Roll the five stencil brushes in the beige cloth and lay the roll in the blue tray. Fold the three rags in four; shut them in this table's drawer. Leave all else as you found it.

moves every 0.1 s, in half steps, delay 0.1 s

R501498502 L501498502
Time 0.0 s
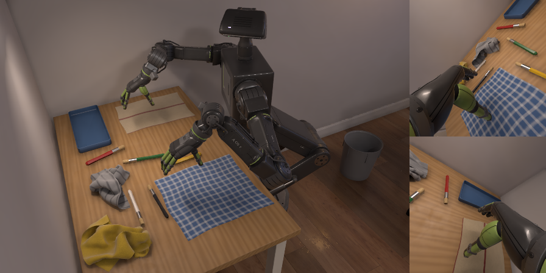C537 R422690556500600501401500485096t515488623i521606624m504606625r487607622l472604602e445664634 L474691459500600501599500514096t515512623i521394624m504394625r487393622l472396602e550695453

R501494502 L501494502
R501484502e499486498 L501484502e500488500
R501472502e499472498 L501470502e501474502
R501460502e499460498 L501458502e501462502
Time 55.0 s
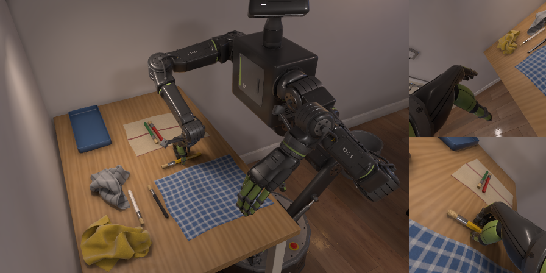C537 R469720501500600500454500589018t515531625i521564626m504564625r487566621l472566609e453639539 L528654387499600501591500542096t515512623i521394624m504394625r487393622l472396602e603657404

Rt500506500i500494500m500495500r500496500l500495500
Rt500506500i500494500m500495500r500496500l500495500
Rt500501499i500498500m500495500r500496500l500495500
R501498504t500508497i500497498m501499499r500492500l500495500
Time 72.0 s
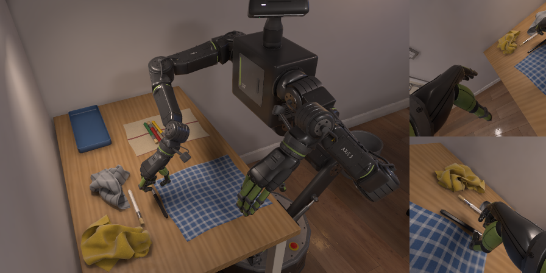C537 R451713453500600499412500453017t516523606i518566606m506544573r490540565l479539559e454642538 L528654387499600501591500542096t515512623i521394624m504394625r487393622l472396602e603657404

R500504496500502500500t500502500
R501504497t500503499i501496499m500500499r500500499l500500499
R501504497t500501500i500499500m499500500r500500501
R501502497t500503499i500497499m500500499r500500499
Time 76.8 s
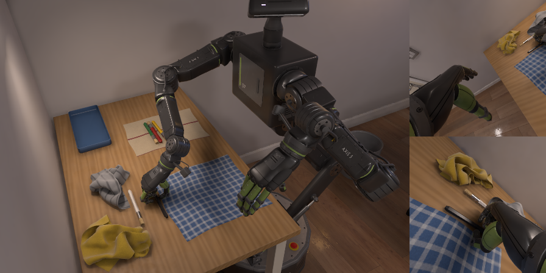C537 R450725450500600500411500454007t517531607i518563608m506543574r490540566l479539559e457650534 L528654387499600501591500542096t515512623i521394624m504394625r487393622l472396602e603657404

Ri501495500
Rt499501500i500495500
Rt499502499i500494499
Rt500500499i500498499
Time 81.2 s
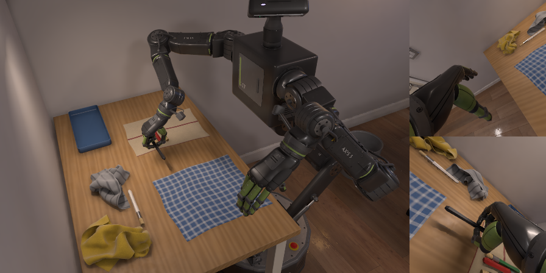C537 R443710509500600500411500454002t518534607i518556608m506545562r490543556l478542550e448635589 L528654387499600501591500542096t515512623i521394624m504394625r487393622l472396602e603658404

R485498572
R485500572
R482504576
R479510579
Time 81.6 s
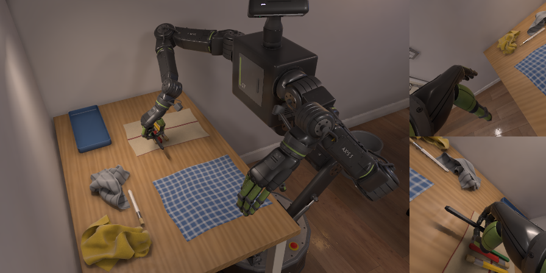C537 R440710526500600500411500454002t518534607i518556608m506545562r490543556l478542550e455635610 L528654387499600501591500542096t515512623i521394624m504394625r487393622l472396602e603658404

R479516583e546498574
R479520583
R478518575
R482518569
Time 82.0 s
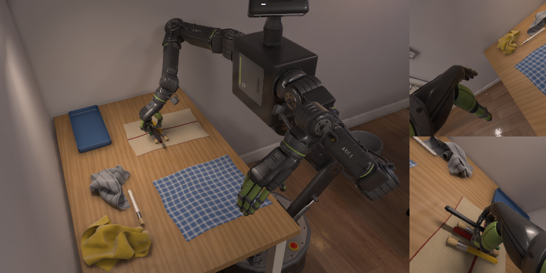C537 R435714543500600500411500454002t518534607i518556608m506545562r490543556l478542550e466635625 L528654387499600501591500542096t515512623i521394624m504394625r487393622l472396602e603658404

R485516555501500502500
R487512539e527508526
R493506520e517510515
hold
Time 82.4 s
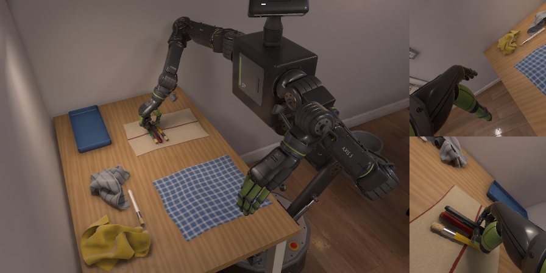C537 R432717551499600500412499453002t518534607i518556608m506545562r490543556l478542550e472637631 L528654388499600501591500542096t515512623i521394624m504394625r487393622l472396602e603658404

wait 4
R500498500
hold
hold
R500500500500502500500
R500504500499504498500
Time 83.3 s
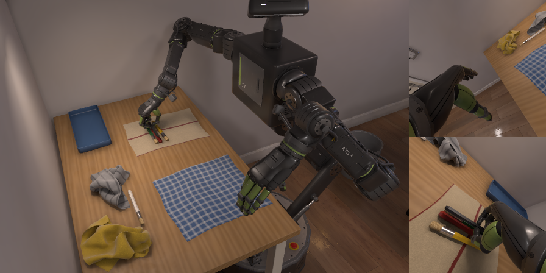C537 R432717551499600500411499453002t518534607i518556608m506545562r490543556l478542550e472637631 L528654387499600501591500542096t515512623i521394624m504394625r487393622l472396602e603658404

R500508500499504498500
R500510500500506500500
R500510500
R500508500
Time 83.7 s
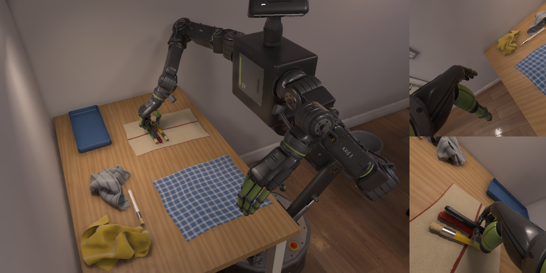C537 R432719551500600500410500457002t518534607i518556608m506545562r490543556l478542550e471638630 L528654387499600501591500542096t515512623i521394624m504394625r487393622l472396602e603658404

R500506500
R501506502
R501506502
R501506502
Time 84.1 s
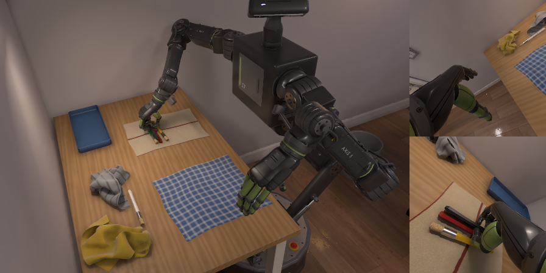C537 R432720551500600500410500457002t518534607i518556608m506545562r490543556l478542550e470638629 L528654387499600501591500542096t515512623i521394624m504394625r487393622l472396602e603658404

R500506500
hold
hold
hold
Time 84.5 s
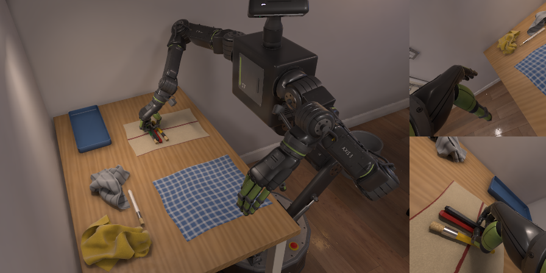C537 R432721551500600500410500457002t518534606i518556608m506545562r490543556l478542550e470638629 L528654387499600501591500542096t515512623i521394624m504394625r487393622l472396602e603658404

hold
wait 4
Rt500502499i500497498
Rt500500499i500499500
Rt500498500i500502500
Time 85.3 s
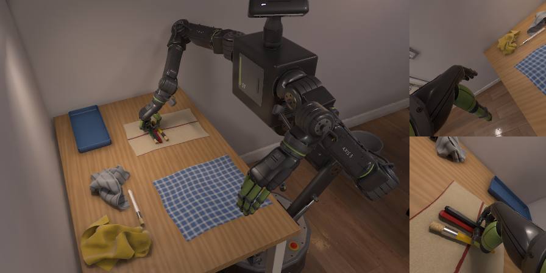C537 R432721551500600500410500457002t518534606i518557608m506545562r490543556l478542550e470638629 L528654387499600501591500542096t515512623i521394624m504394625r487393622l472396602e603658404

Rt500495502i499504500
Rt500493500i499510499m500499503r500499502l500499501
Rt499492500m500499506r500497503l501498505
Rt499492500i499506500m500500507r500498506l500499504
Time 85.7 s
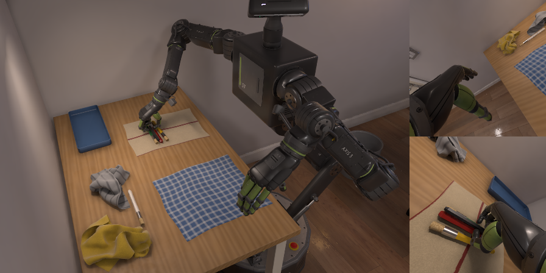C537 R432721551500600500410500457013t518527606i517565608m506544565r490542558l478541552e470638629 L528654387499600501591500542096t515512623i521394624m504394625r487393622l472396602e603658404

Ri500501500m500500506r500499504l501498504
Rm500500505r500500503l500499504
Rt500499500m500499504r500500502l501499504
Rm500499503r500500502l500500504
